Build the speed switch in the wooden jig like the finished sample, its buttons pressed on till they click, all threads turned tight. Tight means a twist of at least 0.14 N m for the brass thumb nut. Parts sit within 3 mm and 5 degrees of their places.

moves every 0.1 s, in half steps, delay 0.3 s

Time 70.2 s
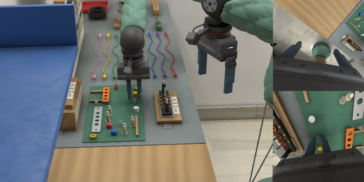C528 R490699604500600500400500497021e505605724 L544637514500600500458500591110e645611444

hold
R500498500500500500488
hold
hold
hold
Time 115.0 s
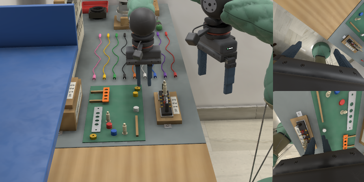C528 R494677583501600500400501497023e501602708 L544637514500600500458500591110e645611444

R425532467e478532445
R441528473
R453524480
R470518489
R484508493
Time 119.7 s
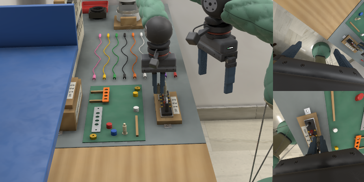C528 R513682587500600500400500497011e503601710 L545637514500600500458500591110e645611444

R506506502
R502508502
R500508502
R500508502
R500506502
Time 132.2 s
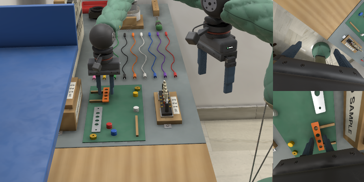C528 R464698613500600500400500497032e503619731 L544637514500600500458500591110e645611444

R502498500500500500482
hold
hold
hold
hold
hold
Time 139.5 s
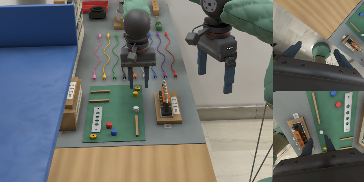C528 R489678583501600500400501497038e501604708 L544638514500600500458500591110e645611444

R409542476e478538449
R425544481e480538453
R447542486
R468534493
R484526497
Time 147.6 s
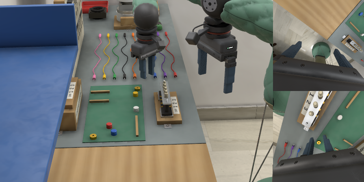C528 R499682617500600499443500418031e510617743 L544637514500600500458500591110e645611444

R485542523500454500500
R495530512500474502500
R500516504
R502506500502498500500
hold
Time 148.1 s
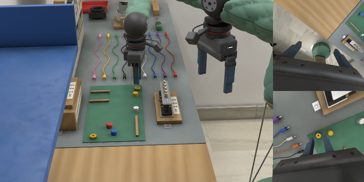C528 R492693627500600500489500401031e512627751 L544637514500600500458500591110e645611444

R502498500500500500500
hold
R502498500
R502504500
R502510500
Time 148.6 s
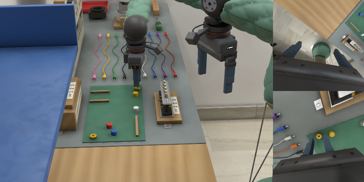C528 R492695627500600500490500401031e512627751 L544637514500600500458500591110e645611444

R502518500
R502522498e491504486
R502518498
R502510500
hold
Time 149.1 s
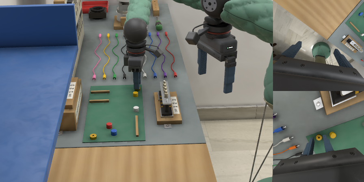C528 R492699627500600500490500401031e511628751 L544637514500600500458500591110e645611444

hold
R502496500500500500481
hold
hold
R502498500
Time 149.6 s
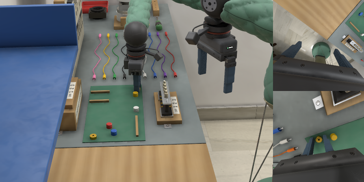C528 R492700627500600500490500401023e511629750 L544637514500600500458500591110e645611444

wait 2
R502488500500498500500
R502476498500492500500
R506454490500478500500
R513438479500462500500
R524430455500448500500e482464455
R533432433500438500500e473458433
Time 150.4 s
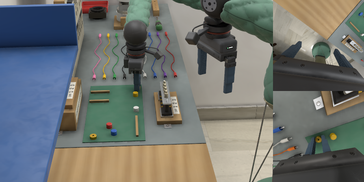C528 R492697626500600500494500400021e511627750 L544637514500600500458500591110e645611444

R540442418500432500500e466464416
R544456412500432500500e462474410
R548468408500432500500e460482400
R548474404500430500500e463482396
R546482408498434500500e469488398
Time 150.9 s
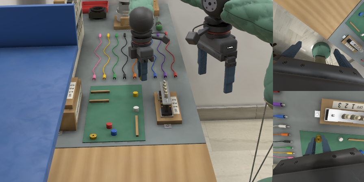C528 R500682611500600500545500411021e505618734 L544637514500600500458500591110e645611444

R546484410498436500500e470494401
R540490422498444500500e476498409
R533496433500452500500
R529500445500464500500
R524502459498474500500
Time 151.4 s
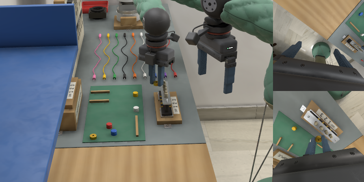C528 R512676586500600500588500453021e498613709 L544637514500600500458500591110e645611444

R513508477498486500500
R506512490
R502512498
R502510502
R502508502
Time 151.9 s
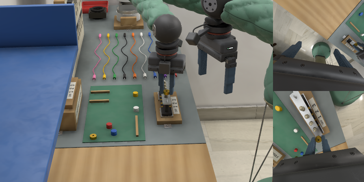C528 R517678574500600500597500477021e495615698 L545637514500600500458500591110e645611444

R502508502
R500508502
R500506504
hold
R502500502
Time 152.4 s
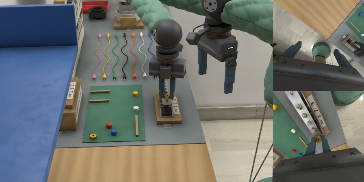C528 R517681574500600500597500477021e494616697 L545637514500600500458500591110e645611444

R502498502
hold
hold
R500502502
R500508502500508500500e498502492
R502506502500544500500e500494494
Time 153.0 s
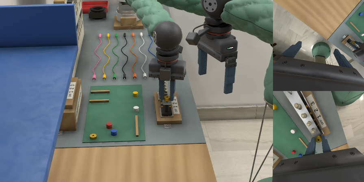C528 R517682574500600500597500476021e494617698 L545637514500600500458500591110e645611444

R502500502500586500500
R502498502500608500500e506478490
R502498502500612500500
R502498502500612500500e506478492
R502498502500614500500
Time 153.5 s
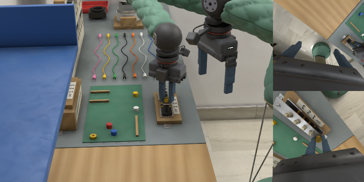C528 R517683574500600500573500431021e495613697 L545637514500600500458500591110e645611444

R502498502500614500500e508474492
R502498502500614500500
R502498502500616500500e511470488
R502498502500618500500
R502498502500618500500e513468487
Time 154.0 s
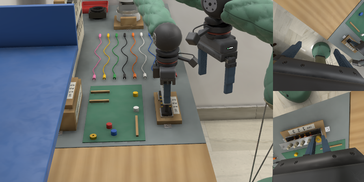C528 R517684574500600500478500402021e498605696 L545637514500600500458500591110e645611444

R502498504500618500500
R502498504500616500500e515466485
R502498504500616500500
R502498502500618500500e517462481
R502498502500616500500
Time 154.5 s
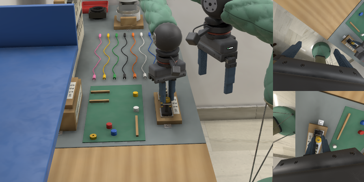C528 R517684574500600500404500472020e503595695 L545637514500600500458500591110e645611444

R502498502500616500500e521460477
R502498504500618500500
R502498504500616500500e525456473
R502498504500616500500
R502498502500620500500e532452465
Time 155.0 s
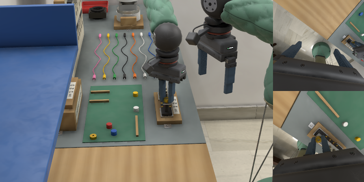C528 R517684574500600500431500572020e509582692 L545637514500600500458500591110e645611444

R502498502500620500500
R502498502500616500500e536450460
R502498502500618498500
R502498502500616500500e544448452
R502498502500614500500
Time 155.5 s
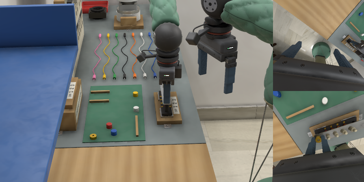C528 R517684574500600500530500595020e520567685 L545637514500600500458500591110e645611444

R502498502500582500500
R502498502500538500500
hold
hold
R502498502500498500510
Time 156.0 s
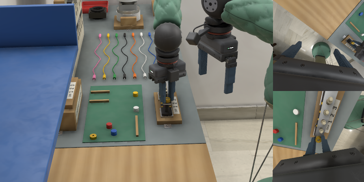C528 R517684574500600500589500545020e531555677 L545637514500600500458500591110e645611444

R502498502500500500505
hold
hold
R500498504500498500500
R500498504500466500500
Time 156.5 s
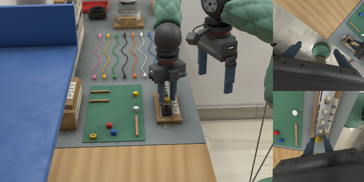C528 R517684574500600500590500544024e531555677 L545637514500600500458500591110e645610444

R502498502500420500500
R500498502500394500500
R500498502500386500500e441568527
R502498502500384500500
R504498502500384500500e449566520
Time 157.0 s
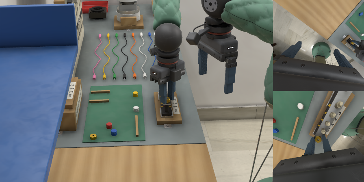C528 R517684574500600500559500581025e523563683 L544637514500600500458500591110e645610444

R502498502500386500500
R502498502500386500500e457562514
R500498502500384500500
R500498502500384500500e463558510
R502498502500386498500
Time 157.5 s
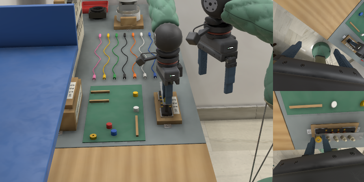C528 R517684574500600500458500591025e512578690 L545637514500600500458500591110e645611444

R502498502500384498500e470552505
R500498502498384500500
R502498502498382500500
R502500504500386500500e476548503
R502498502500388500500
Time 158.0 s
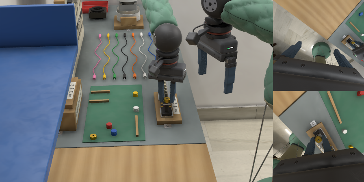C528 R517684574500600500400500508025e504591694 L545637514500600500458500591110e645611444

R502496502500386500500e480544499
R502498502500382500500
R500498502500382500500e480546499
R500500502500386500500e482542499
R502498502500386500500e484538497
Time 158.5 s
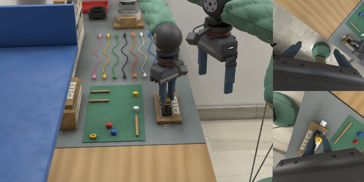C528 R517684574500600500444500417025e499602696 L545637514500600500458500591110e645611444

R502498502500386500500
R502498502500382500500e486538495
R500498502500384500500
R502498502500386500500e488534495
R502500502500386500488
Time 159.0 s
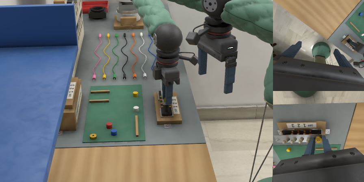C528 R517684574500600500545500411025e496611697 L545637514500600500458500591110e645611444

R500498502500416500500
R500498504500464500500
hold
hold
R502496502500534500500e502492492
